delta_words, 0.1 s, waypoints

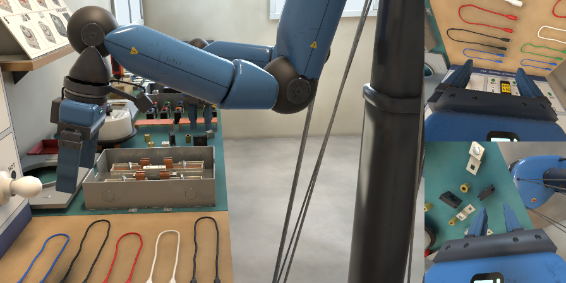R -47 395 1217, 0 100 -1, 94 0 -35, 38. L -229 273 618, -24 97 -5, 2 -5 -100, 94. Base. Camera 475, -1 35 94, 100 3 0

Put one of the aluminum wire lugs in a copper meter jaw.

R right 26 down 16 away 104 cw 39 L left 1 near 1 tipaway 0 B500500500
